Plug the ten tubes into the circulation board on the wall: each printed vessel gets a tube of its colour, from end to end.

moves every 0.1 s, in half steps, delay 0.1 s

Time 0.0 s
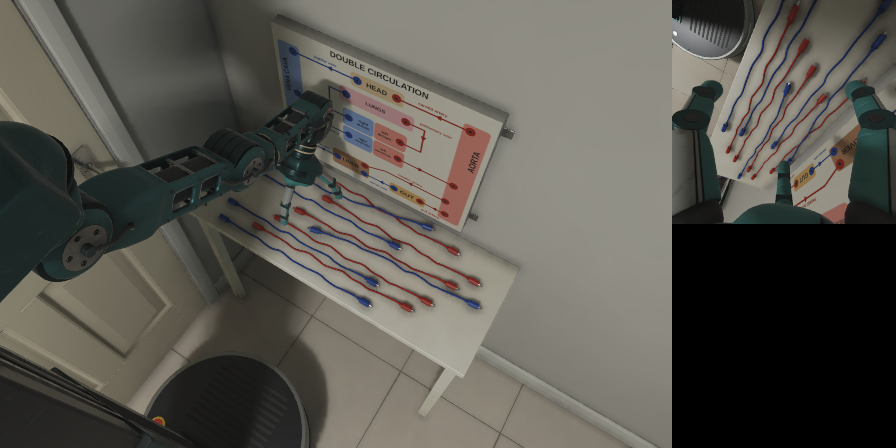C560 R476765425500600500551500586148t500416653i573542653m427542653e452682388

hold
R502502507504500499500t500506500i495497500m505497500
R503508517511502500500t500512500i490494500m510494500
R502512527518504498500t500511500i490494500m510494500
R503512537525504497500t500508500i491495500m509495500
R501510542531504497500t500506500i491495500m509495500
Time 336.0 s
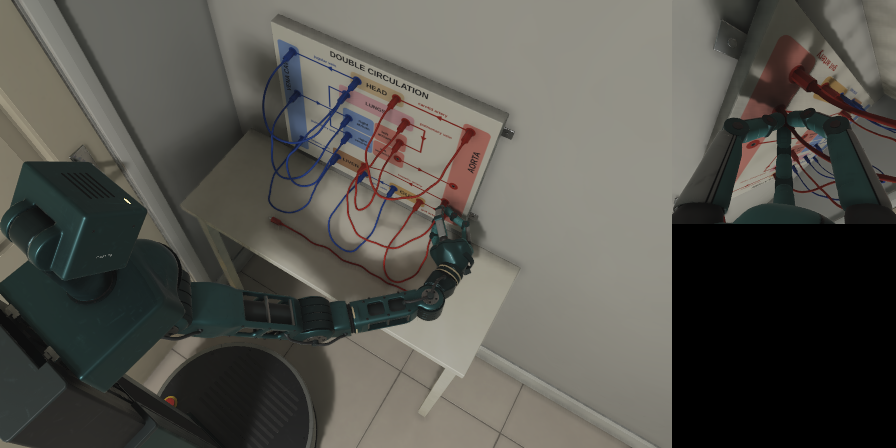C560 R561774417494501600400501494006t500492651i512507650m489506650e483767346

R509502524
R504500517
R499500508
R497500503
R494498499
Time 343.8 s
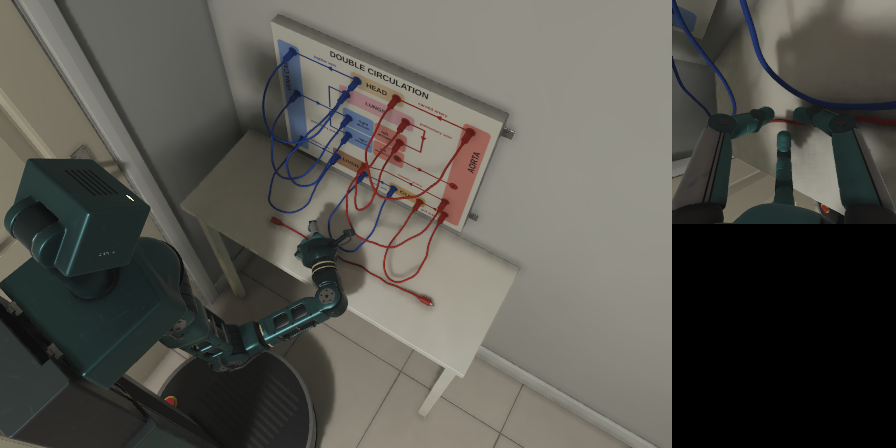C560 R479807418479564574508577436028t500478653i519511653m481511653e433793339

R505516506
R503510503
R499506498
R495504494i501501500
R486502480
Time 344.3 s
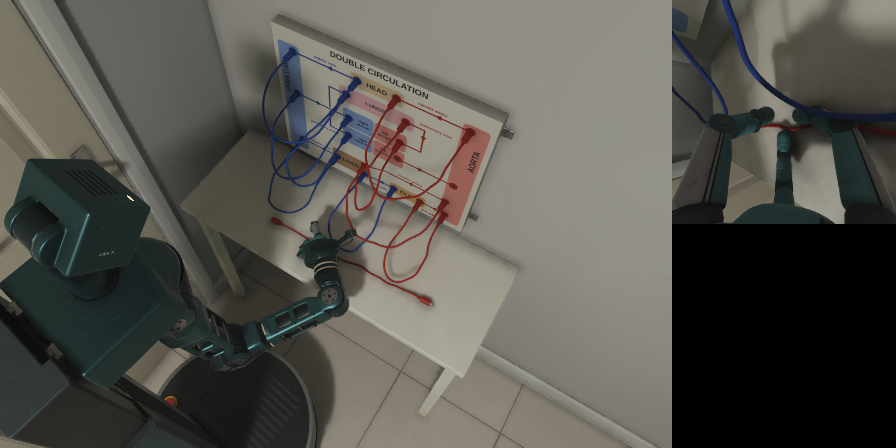C560 R480810418479564574509577436027t500478653i517510652m481511653e433793339

R477502465i503502501
R467502450
R462502443
R463502445i503502501
R468500454i503502501
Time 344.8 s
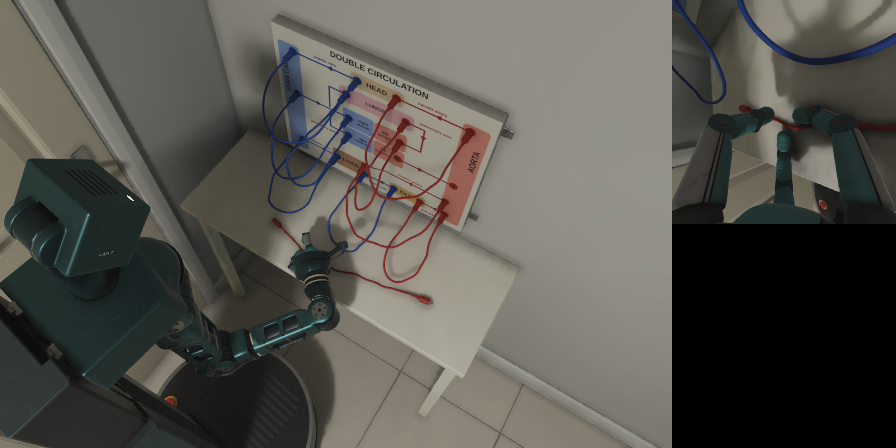C560 R474810409479564574509577436027t500478653i518510652m481511653e425794335

R480490472
R492478491t500497500i505503501m498501500
R499462498t500492500i508504500m493504500
R497454500500498500500t500489500i509505500m490506500
R479458496500488500500
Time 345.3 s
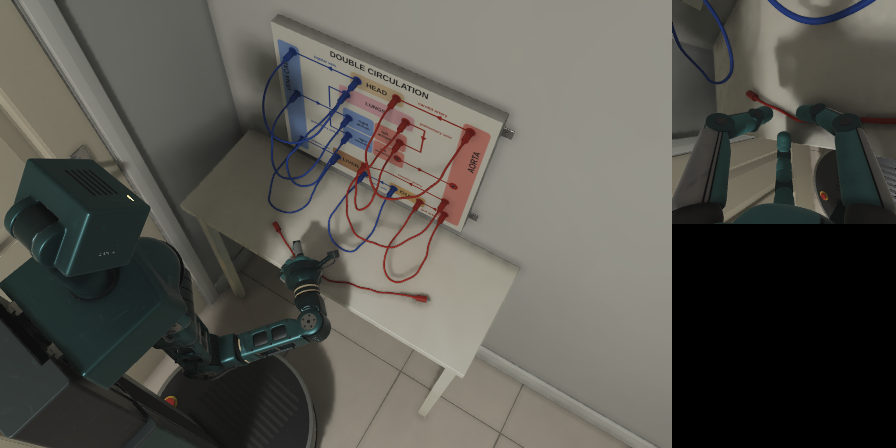C560 R469805402479564574508577436035t500474653i524514653m478512653e420794334

R459470497503476500500i503502500
R457486507507470499500
R465502521512468496500
R487512534512470496500
R504518540510476497500
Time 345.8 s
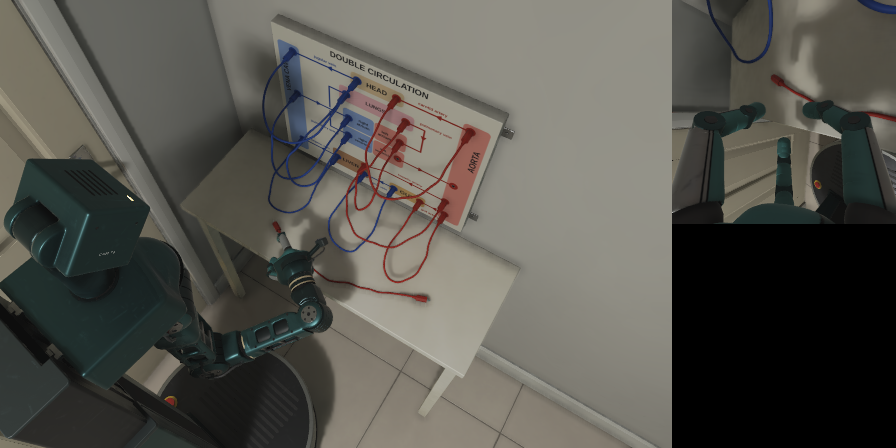C560 R461799404465561571522579443052t500466653i530517653m470517653e423794335

R516516539507482499500
R517512530506486501500
R511506517503492500500
hold
R500500500
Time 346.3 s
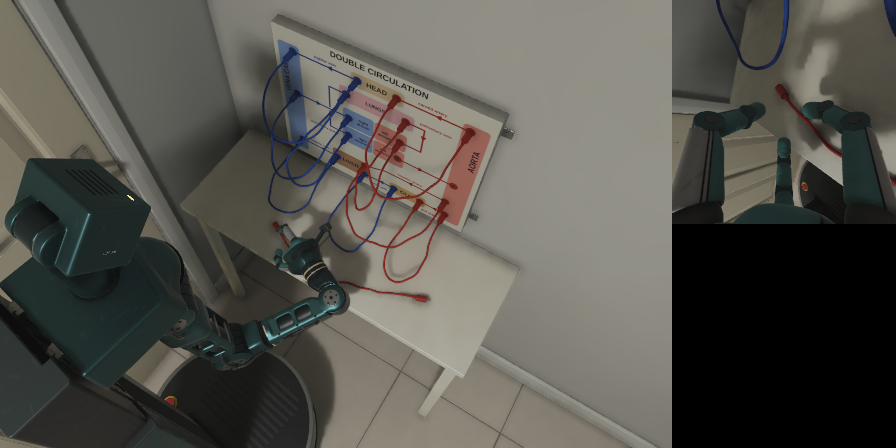C560 R463803412454557568531582452052t500466653i530517653m470517653e434793339

hold
R498502501
R495504509
R491508518t500503500i497498500m503498500
R486512527t500509500i492495500m508495500
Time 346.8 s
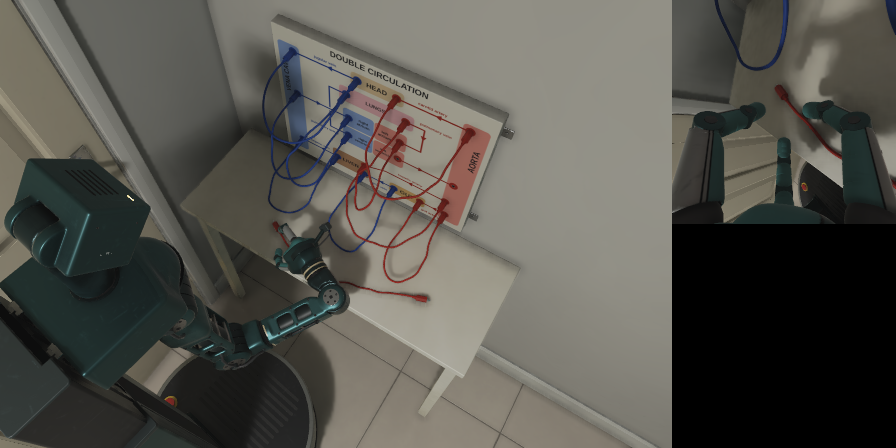C560 R462803413455557568531582452052t500466653i530517653m470517653e434793339

R481516534t500513500i489494500m511494500
R479518538t500512500i489494500m511494500
R479518538t500504499i495497498m505497498
R483518529t500502500i498499500m502499500
R486516521t500502499i498499499m502499499
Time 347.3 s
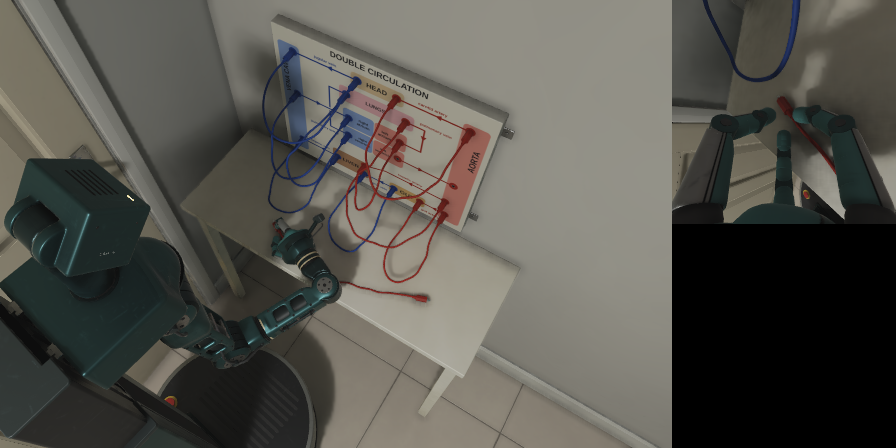C560 R457808423455557568532582452024t500480652i517510652m482510652e432793341

R491514515t500506498i494496498m506496498
R495514509t500501500i499500500m501500500
R498512504t500502500i497498499m503498499
R498510501t500499501i501500501m499500501
R498512501499500498500t500503500i498499501m502499501
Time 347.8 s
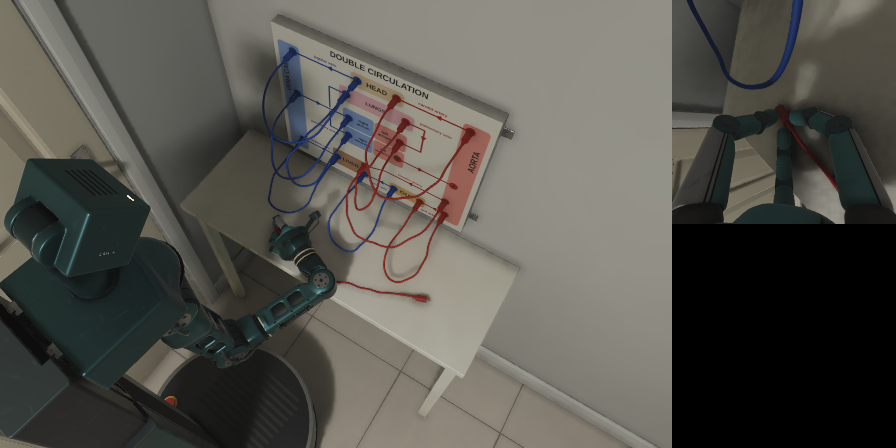C560 R455811426455557569531582452015t500483652i513508651m486508651e432793341

R498512501t500504501
R498512501i499499502m501499502
R498512501t500504500i502501501m496502501
Rt500505500m496502501
Rt500505500i503502501
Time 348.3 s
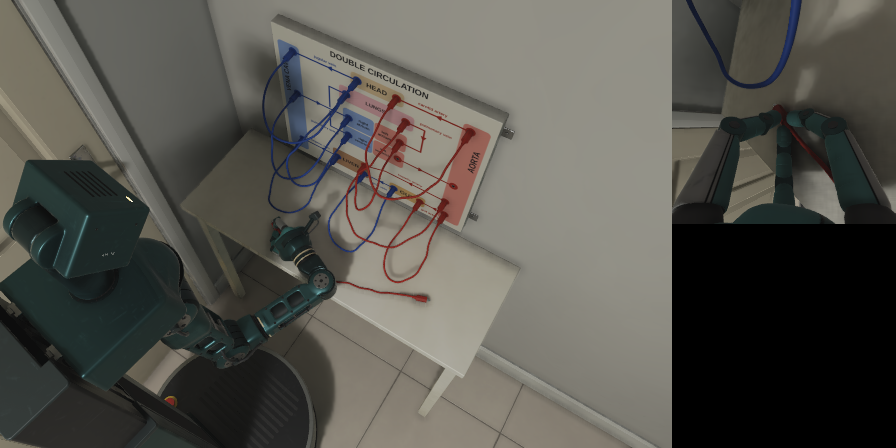C560 R456811426455557569532582453008t500488653i511506651m489506651e432793341

Rt500501499i500500501m499500501
R498512501t500504497i496497498m503498499
Ri495497498m504498499
Rt500505497m504498498
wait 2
R503492495
R507470487
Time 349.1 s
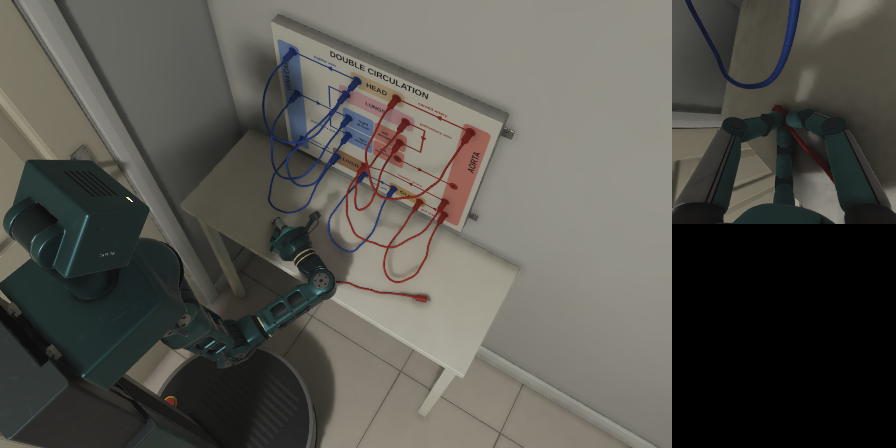C560 R456811426455557569532582452006t500490652i510506651m490506650e432793341

R514448470502502496500
R520438455505504491500
R517440448511508476500
R511446453515512462500
R509454464516510453500
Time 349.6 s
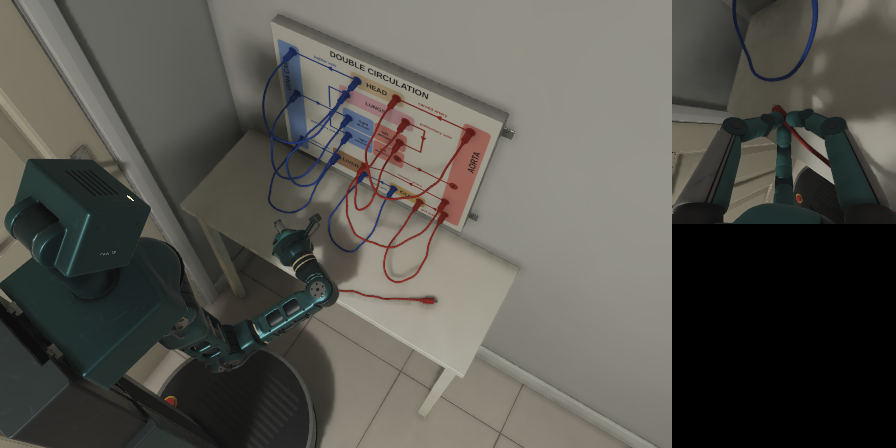C560 R460798416466559574540580455006t500490652i510506651m489506650e430793338

R511460476512508451500
R516466485506506451500
R521468491505504449500
R525472495504504451500
R527474496504504451500
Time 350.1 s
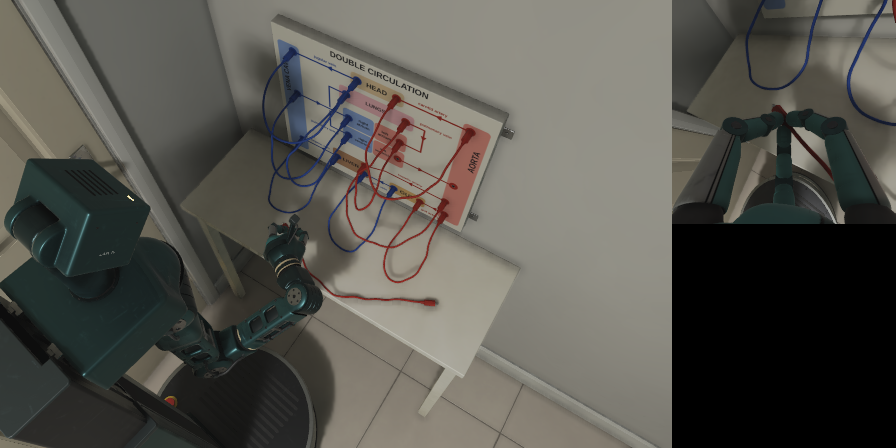C560 R465788411499560580570558458006t500490652i510506651m489506651e424794335

R530474496502504449500
R532476495500504449500
R535478495498506450500
R536480497498506450500
R540482498498506450500
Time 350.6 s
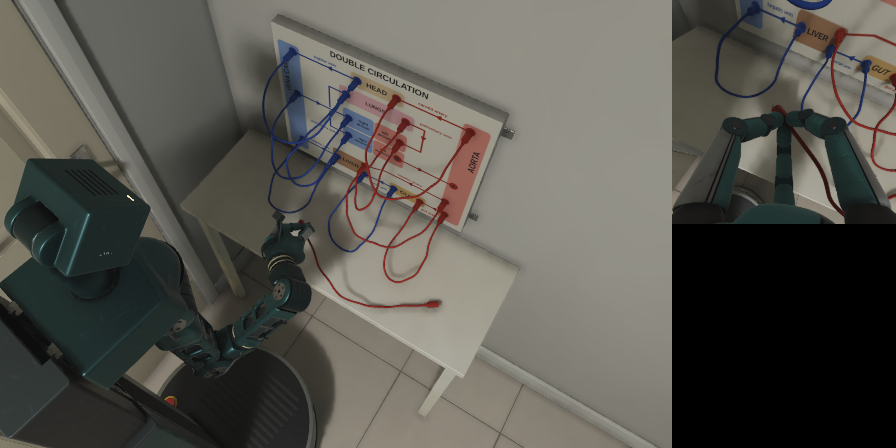C560 R475781409530553579587520454006t500490652i510506651m489506651e424794335

R544484503495508450500
R549486509495512450500
R551486512498514450500
R551486515501518453500
R554484518505522455500
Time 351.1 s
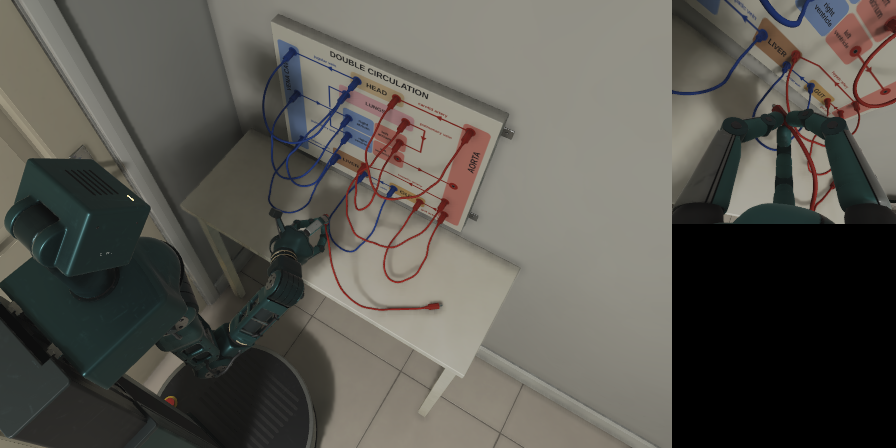C560 R490776412561531573579475444006t500490652i510506651m489506651e423794335

R556480521509524457500
R560476523512524457500
R565466527514526457500
R571456530518526459500
R568446533521524462500
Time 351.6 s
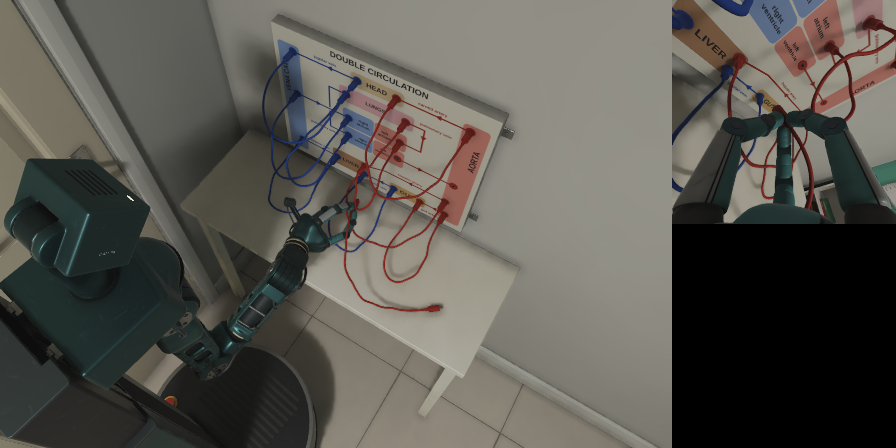C560 R507767418582495557550457425006t500490652i510506651m489506651e424794336

R562440532519520466500
R552450538515514475500
R542470543512508483500
R533492540
R522504534500500500500
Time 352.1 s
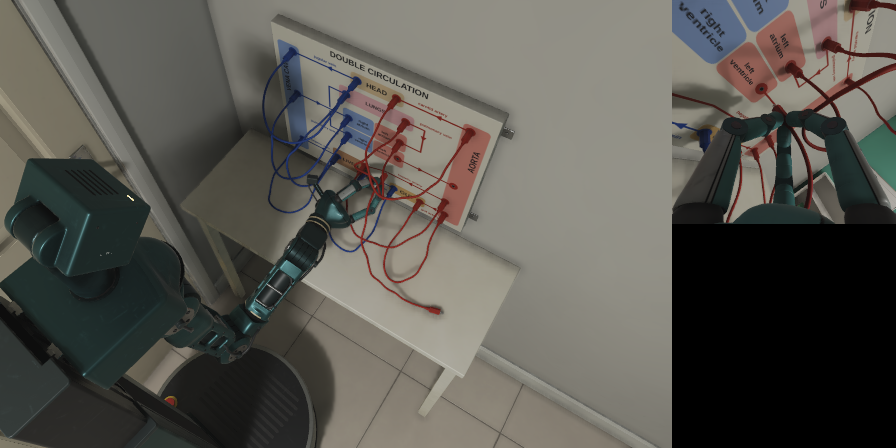C560 R520756427584471546532458415006t500490652i510506651m489506651e432793344

R511506520
hold
hold
hold
hold
R505500506503500500500
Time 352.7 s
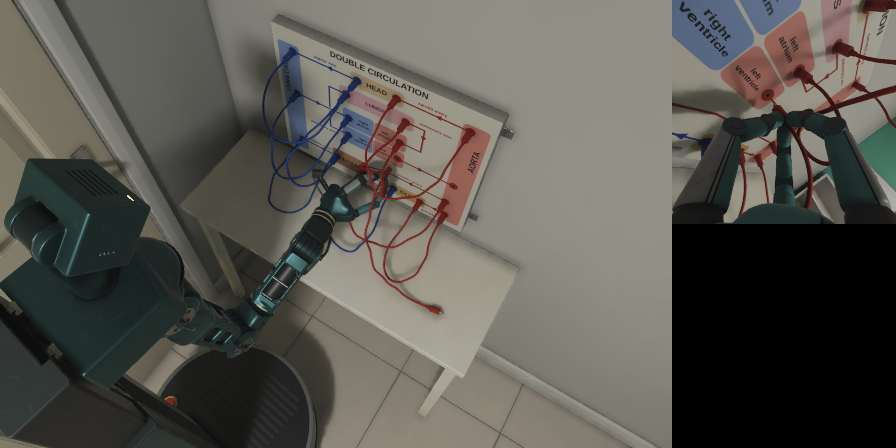C560 R522757430584472546532458415006t500490652i510506651m489506651e435792347

R509500514506500498500
R511502520505500496500
R511502520503500497500
R510500515
R509500511
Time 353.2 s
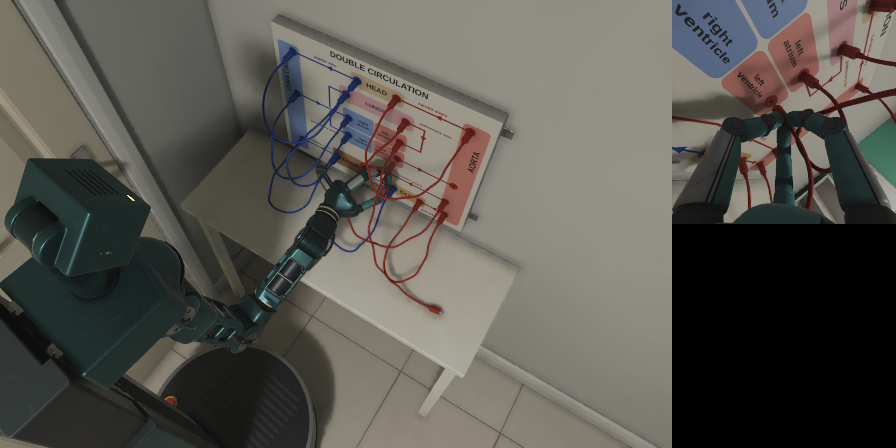C560 R524757435584469545531460414006t500490652i510506651m489506651e438791350

R508500509
R508500509
R506500511
R506502511
R507502512
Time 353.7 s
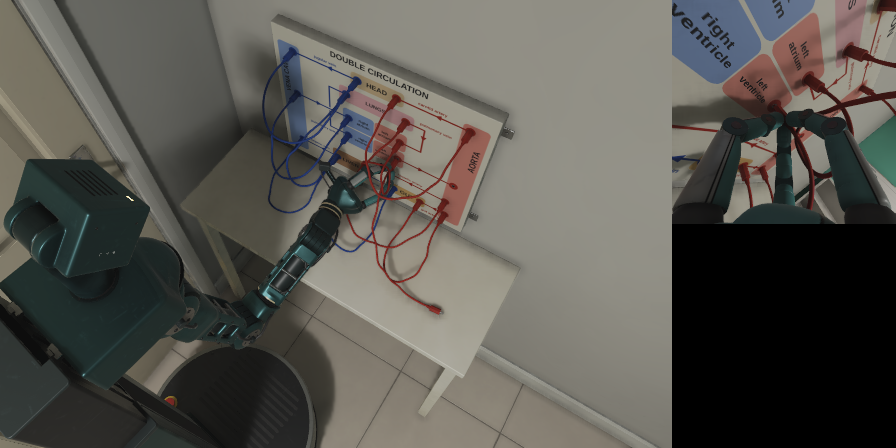C560 R526757436584469545531460414006t500490651i510506651m489506650e439790351

R509504514
R510504515
R511504517
R512504521
R513506523
